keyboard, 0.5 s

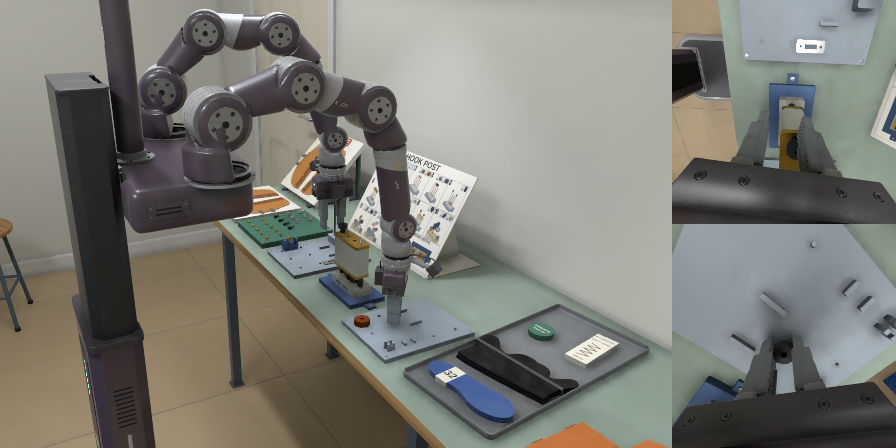R 137 711 1259, 0 100 0, -20 0 -98, 22. L -7 574 1491, -1 100 -1, 94 1 34, 35. Base. Camera 742, 0 36 93, 100 -1 0

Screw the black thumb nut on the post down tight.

R> s1 x22 L> d20 s18
